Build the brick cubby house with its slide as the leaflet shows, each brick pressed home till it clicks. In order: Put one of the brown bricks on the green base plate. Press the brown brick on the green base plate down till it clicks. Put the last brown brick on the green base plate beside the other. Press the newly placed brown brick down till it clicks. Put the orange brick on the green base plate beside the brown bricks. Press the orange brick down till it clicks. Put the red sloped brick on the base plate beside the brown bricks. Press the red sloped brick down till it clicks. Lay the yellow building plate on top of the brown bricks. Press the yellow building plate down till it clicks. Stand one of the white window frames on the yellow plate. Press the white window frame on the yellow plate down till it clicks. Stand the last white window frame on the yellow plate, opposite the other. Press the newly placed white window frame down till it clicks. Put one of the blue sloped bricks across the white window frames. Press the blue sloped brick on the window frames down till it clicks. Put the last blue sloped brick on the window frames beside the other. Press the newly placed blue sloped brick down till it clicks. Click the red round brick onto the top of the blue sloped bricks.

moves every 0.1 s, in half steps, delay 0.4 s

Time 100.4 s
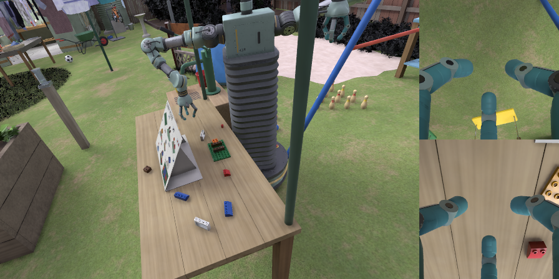C537 R435680563500600500402500521052t500466647i529517647m471517647e399574602 L632584526500600500456500590040t500528647i524486647m476486647e683547570

R418506568499496502500
R445502550
R470500530
hold
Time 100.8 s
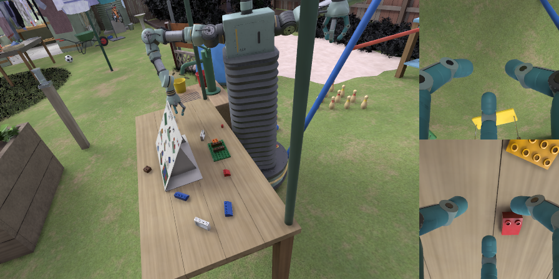C537 R414682577501600500402501517052t500466647i529517647m471517647e401564614 L632584526500600500456500590040t500528647i524486647m476486647e683547569

hold
hold
hold
hold
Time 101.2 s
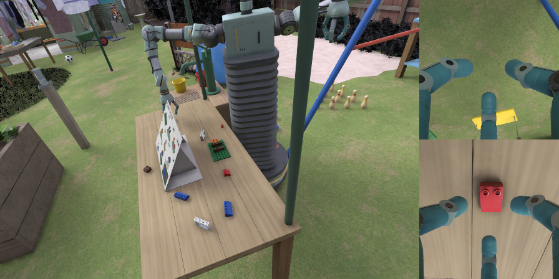C537 R403684586500600500401500516052t500466647i529517647m471517647e402561616 L632584526500600500456500590040t500528647i524486647m476486647e683547569

hold
hold
R504498501
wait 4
R501510503
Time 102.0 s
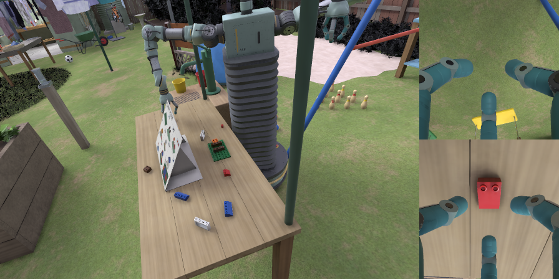C537 R402684587500600500401500516052t500466647i529517647m471517647e402561616 L632584526500600500456500590040t500528647i524486647m476486647e683547569

R501520503
R499536502
R499546502
R499550502
R501546503
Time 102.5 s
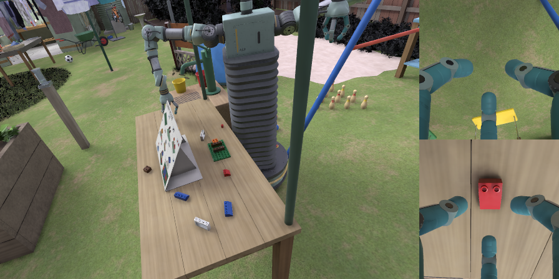C537 R403684587500600500401500516052t500466647i529517647m471517647e402561616 L632584526500600500456500590040t500528647i524486647m476486647e683547569

R502538501
R502528501
R501518503
R502510501
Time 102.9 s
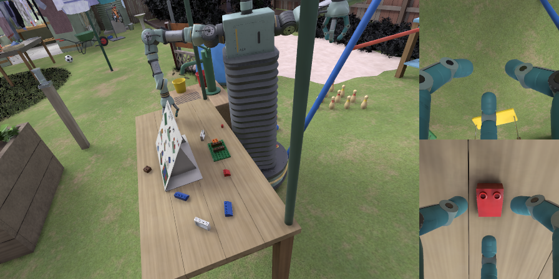C537 R403690587500600500401500516052t500466647i529517647m471517647e401566612 L632584526500600500456500590040t500528647i524486647m476486647e683547569

hold
hold
hold
hold
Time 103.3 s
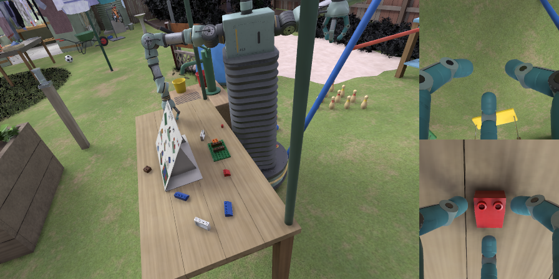C537 R403696587500600500401500516052t500466647i529517647m471517647e400570609 L632584526500600500456500590040t500528647i524486647m476486647e683547569

Rt500509500i492495500m507496500
Rt500512500i489493500m511494500
Rt500509500i493496500m508496500
Rt500504499i494497498m505497498
Rt500504498i494496497m504498498
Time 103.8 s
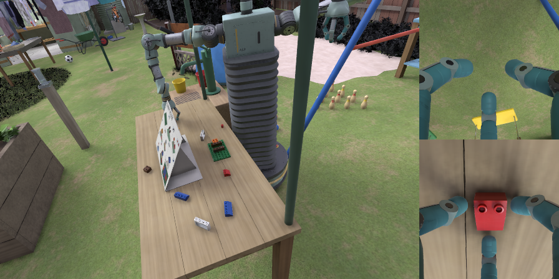C537 R403696587500600500401500516052t500466647i529517647m471517647e400571609 L632584526500600500456500590040t500528647i524486647m476486647e683547569

Rt500506498i492494497m506497498
Rt500505499i494495498m504498499
hold
Ri495495498
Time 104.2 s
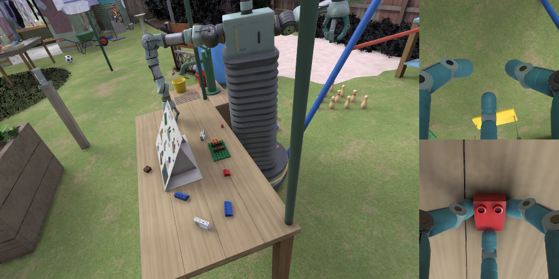C537 R403696587500600500401500516034t500475647i522514648m479512647e400570609 L632584526500600500456500590040t500528647i524486647m476486647e683547569

Rt500505498
hold
hold
R499496502
